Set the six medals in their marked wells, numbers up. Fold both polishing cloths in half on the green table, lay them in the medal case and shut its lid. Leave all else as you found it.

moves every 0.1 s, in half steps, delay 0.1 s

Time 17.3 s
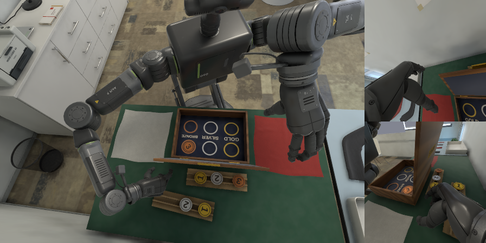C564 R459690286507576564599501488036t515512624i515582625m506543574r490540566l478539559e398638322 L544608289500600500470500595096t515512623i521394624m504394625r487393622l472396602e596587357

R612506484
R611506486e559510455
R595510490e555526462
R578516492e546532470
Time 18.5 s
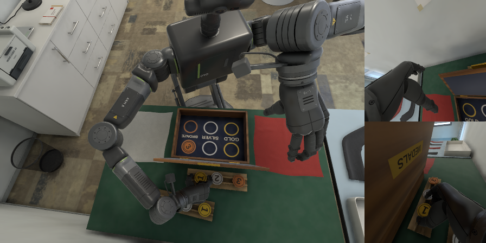C564 R494698280507577564599500488036t515512624i515582625m506543574r490540566l478539559e417644306 L543608289500600500470500595096t515512623i521394624m504394625r487393622l472396602e596587357

R501532501
R500522503
R500510503
R500502503
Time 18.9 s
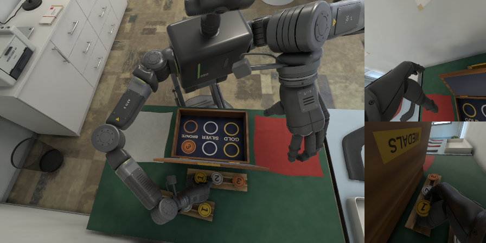C564 R494704280507577564599500488036t515512624i515582625m506543574r490540566l478539559e418648306 L544608288500600500469500595096t515512623i521394624m504394625r487393622l472396602e596587357

R501498501
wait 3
Rt500506500i500494500
Rt500510500i500490500
Rt500505500i500495500
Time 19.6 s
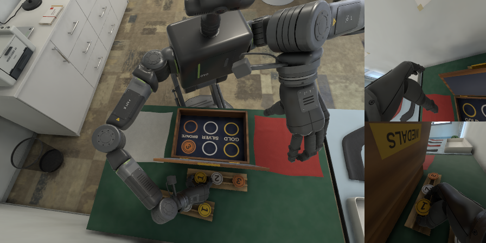C564 R494705280507577564599500488034t515513624i515581625m506543574r490540566l478539559e419648306 L544608289500600500469500595096t515512623i521394624m504394625r487393622l472396602e596587357

Rt501509499i501492499m500500498r500501498l501500498
Rt502515497i502485497m500500497r500500497
Rt501516497m500500497l501500497
Rt501518497i501482497m500500497r500500497
Rm500500497r500500497l501500498
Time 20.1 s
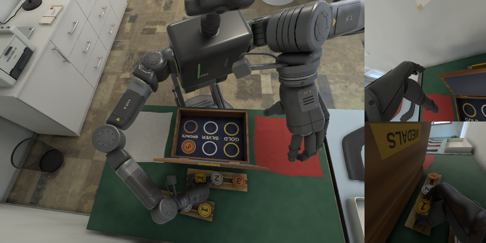C564 R494705280507577564599500488027t515518624i516576625m506543571r490540563l479539557e419648306 L543608289500600500469500595096t515512623i521394624m504394625r487393622l472396602e596587357

Rm500500497l500500498
Rm500500497r500500497l500500498
hold
R500486503m500500497r500501497l500501498
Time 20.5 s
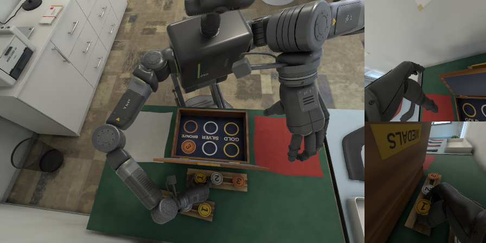C564 R494705280507577564599500488027t515518624i515576625m506544567r490540560l479540554e419648306 L543608289500600500470500595096t515512623i521394624m504394625r487393622l472396602e596587357

R500466503
R490450504
R473450506m500501498r500501499l500501498
R446462510e463478522
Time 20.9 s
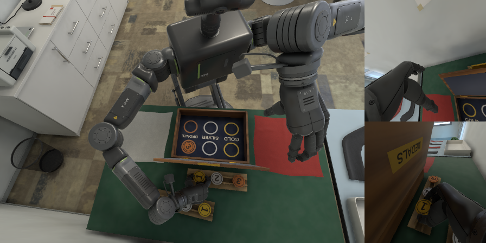C564 R493698280507577564599500488027t515518624i514576626m506544564r490541557l478541552e417646307 L544608289500600500470500595096t515512623i521394624m504394625r487393622l472396602e595587357

R420474515e448482535
R401480517r500501499e441490542
R392484520e441494548
R391484518e445494550
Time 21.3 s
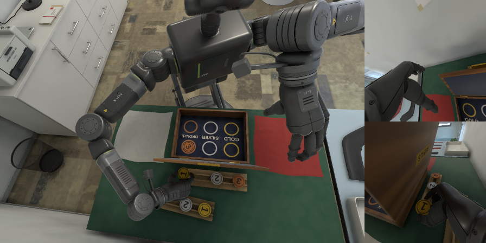C564 R475693283508577563599500488027t515518624i514576626m506545563r490542556l478541551e406642314 L543608289500600500470500595096t515512623i521394624m504394625r487393622l472396602e596587357

R392482520e451494550
R391482521e455496548
R393482521e459496550
R399480530500502500500e459496553
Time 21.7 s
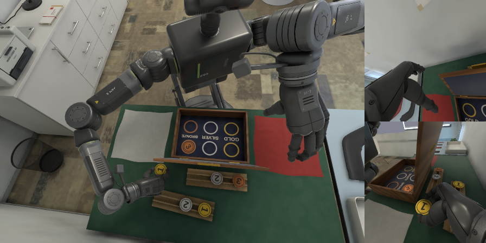C564 R452690287508577563599500488027t515518624i514576626m506545563r490542556l478541551e395641325 L543608289500600500470500595096t515512623i521394624m504394625r487393622l472396602e596587357

R410478547500506500500
R437476571501512501500
R468472591501516501500
R503472599500520500500
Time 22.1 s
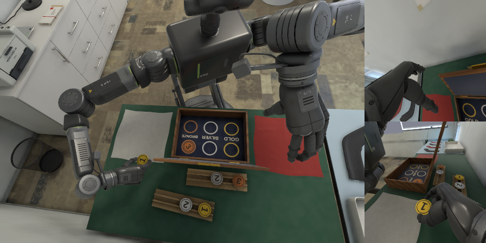C564 R435686298512577563598500481027t515518624i514576626m506545563r490542556l478541551e385641340 L543608289500600500470500595096t515512623i521394624m504394625r487393622l472396602e596587357

R534474600500520500500
R563480584501518499500
R586488564501516499500
R604492545501514499500
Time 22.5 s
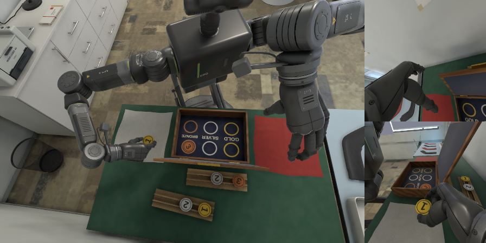C564 R444682317520577561595500468027t515518624i514576626m506545563r490542556l478541551e378641361 L544608289500600500469500595096t515512623i521394624m504394625r487393622l472396602e596587357

R612496531500510500500
R615498523500508500500t500517496i503482496r499501500
R613500520500508500500
R613500520500508500500
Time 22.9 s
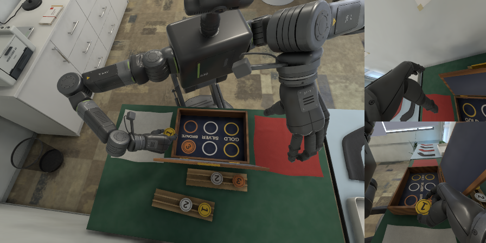C564 R467682323524577559592500462027t514518624i515576625m506545563r490542556l478541551e378640358 L544608289500600500469500595096t515512623i521394624m504394625r487393622l472396602e596587357

R614500521499508499500
R614498521499510499500
R614498521501510499500t502518497i501483497e542494411
R615500520501508499500
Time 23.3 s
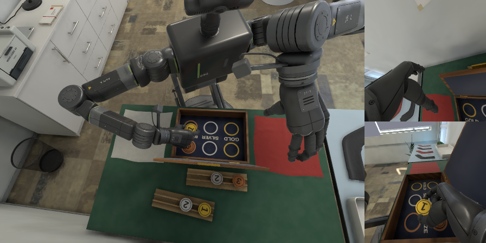C564 R490682327528577558590500456027t513517624i516575625m506545563r489543556l478541551e383641344 L543608289500600500469500595096t515512623i521394624m504394625r487393622l472396602e596587357

R614500518499508499500
R615500520499508499500
R614498521497508500500
R608504521499508501500t503518497e606476408
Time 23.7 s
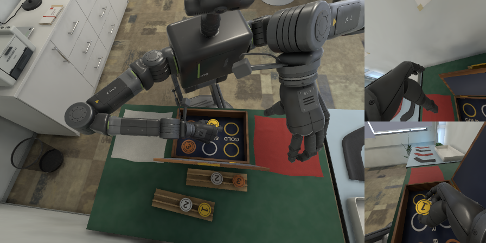C564 R513682331531576557588500452027t513518624i515576626m506545563r489543556l478541551e397639323 L544608289500600500469500595096t515512623i521394624m504394625r487393622l472396602e596587357

R596514519500508500500
R572534515
R544558508499504499500
R523568503
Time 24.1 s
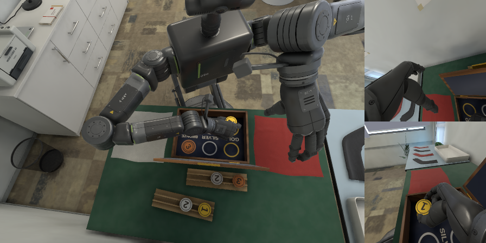C564 R531687334533577555586501449027t514518624i515576626m506545563r489543556l478541551e416637307 L544608289500600500469500595096t515512623i521394624m504394625r487393622l472396602e595587357

R510560502
R503538500
R501516501
hold
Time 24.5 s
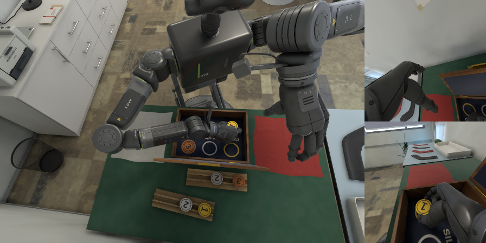C564 R532698334534577555585500448027t514518624i515576626m506545563r489543556l478541551e420646305 L543608289500600500470500595096t515512623i521394624m504394625r487393622l472396602e595587357

hold
hold
R501510501
R500522500e503510500
R500524500e503510500
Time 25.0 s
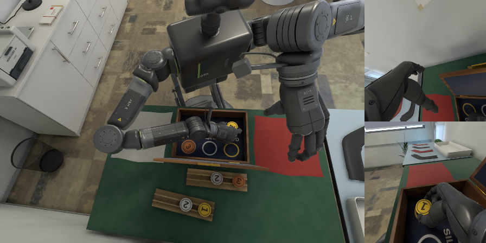C564 R532700334534577555585500448027t514518624i515576626m506545563r489543556l478541551e420647305 L544608289500600500470500595096t515512623i521394624m504394625r487393622l472396602e595587357

R501518501e503510500
R500510503e500508500
Re500502500
hold
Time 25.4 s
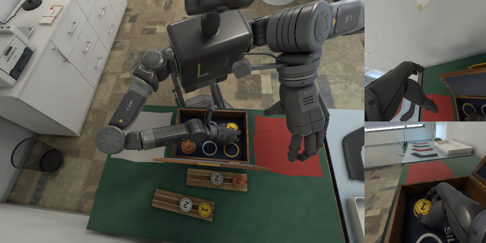C564 R532703334534577555585500448027t515518624i515576626m506545563r489543556l478541551e420649305 L544608289500600500469500595096t515512623i521394624m504394625r487393622l472396602e595587357

R501500501
Rt501513498i501487498
Rt500504500i500496500
R501498501t500499500i500501500
Rt500499500i500502500
R501496501t500499500i500502500
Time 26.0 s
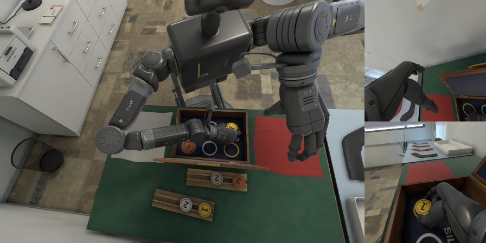C564 R532703334534577555585500448029t515517624i515577626m506545563r489543556l478541551e420649305 L543608289500600500470500595096t515512623i521394624m504394625r487393622l472396602e595587357

Rt500498500i500502500
R500490503t500495500i500506500m500500502r500499501l500499501
R500476503t500494500m500499506r500498504
R500454503m500498507r500499503l500499504
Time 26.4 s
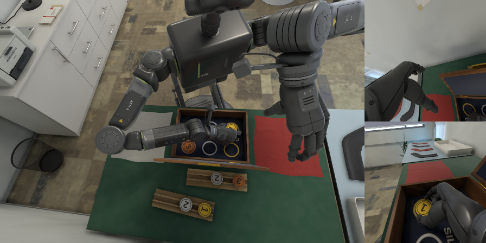C564 R532702334533577555585500448033t515514624i515580626m506545563r489543556l478541551e420648305 L544608289500600500469500595096t515512623i521394624m504394625r487393622l472396602e595587357

R501430501m500499507r500499507
R497412500m500500505l501499506
R485412493e474434513
R468424486m500501502r500500502l501499504e457444527
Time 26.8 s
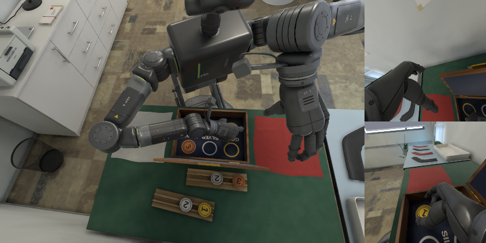C564 R532689334534577554585500448038t515510624i515584626m506543572r490541563l478540556e419640306 L544608289500600500470500595096t515512623i521394624m504394625r487393622l472396602e595587357

R447444476r500500502
R436462470
R441476473
R459484481
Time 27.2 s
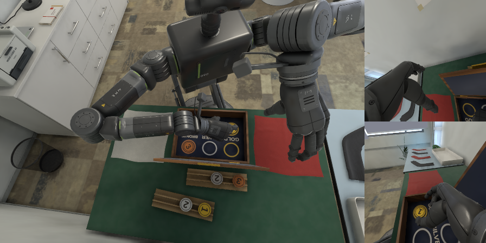C564 R522677329534577554585500447039t516510624i515584626m506544574r490540566l479539559e407633314 L544608289500600500470500595096t515512623i521394624m504394625r487393622l472396602e595587357

R480492491
hold
R503500503
hold
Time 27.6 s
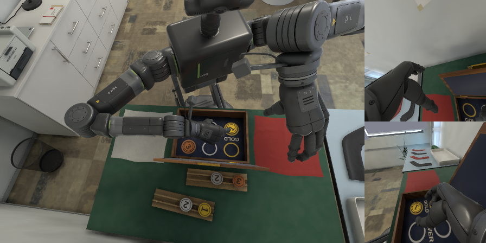C564 R516675326534577554585500448039t516510624i515584626m506544574r490541566l479539560e401634319 L544608289500600500469500595096t515512623i521394624m504394625r487393622l472396602e595587357

hold
hold
hold
R503500503
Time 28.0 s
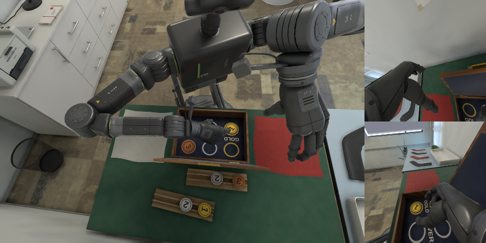C564 R516675326534577555585500448039t516510624i515584626m506544574r490541566l479539560e401634319 L543608289500600500469500595096t515512623i521394624m504394625r487393622l472396602e595587357

hold
hold
hold
B500501497
B502503488
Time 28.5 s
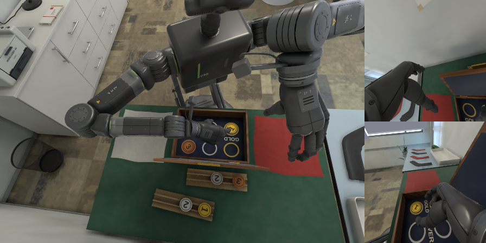C564 R516676326534577555585500448039t516510624i515584626m506544574r490541566l479539560e401634318 L543608289500600500470500595096t515512623i521394624m504394625r487393622l472396602e595587357

B504507475
B506511461
B507514449
B509516439
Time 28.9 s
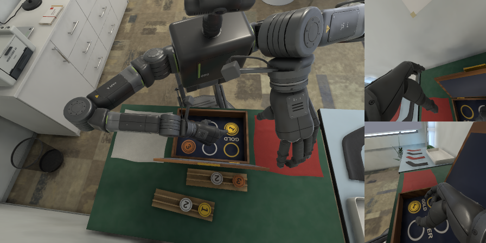C564 R513676325538577552580500441039t516510624i515584626m506544574r490541566l479539560e399634325 L537608285500600500478500598096t515512623i521394624m504394625r487393622l472396602e595587351

B510518432
B511519426
B511519424
B511520424
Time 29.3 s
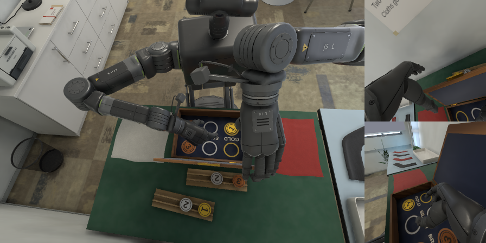C564 R504676323548577542566500425039t516510624i515584626m506544574r490541566l479539560e392634346 L519608279500600500498500600096t515512623i521394624m504394625r487393622l472396602e590587333

B511520426
B511519430
B509516438
B508514446
